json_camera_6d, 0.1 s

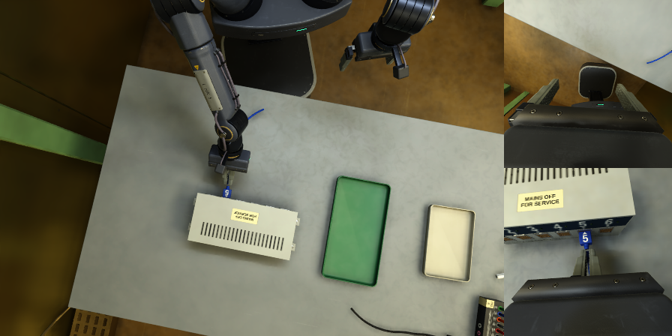R -73 36 990, -10 66 75, -98 -18 3, 5. L 290 -267 823, 1 10 99, -99 14 -1, 110. Base. Camera 1046, -1 -11 -99
{"right": {"position": [-0.073, 0.036, 0.990], "rotation": [-0.159, 0.732, -0.662, -0.983, -0.183, 0.034], "gripper": 0.005}, "left": {"position": [0.290, -0.267, 0.823], "rotation": [0.144, 0.984, -0.104, -0.990, 0.144, -0.007], "gripper": 0.110}, "base": [0.000, 0.000, 0.000]}

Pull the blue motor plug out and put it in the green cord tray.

{"right": {"position": [-0.073, 0.038, 0.992], "rotation": [-0.159, 0.734, -0.661, -0.983, -0.183, 0.034], "gripper": 0.000}, "left": {"position": [0.289, -0.265, 0.824], "rotation": [0.144, 0.984, -0.104, -0.990, 0.144, -0.007], "gripper": 0.110}, "base": [0.000, 0.000, 0.000]}
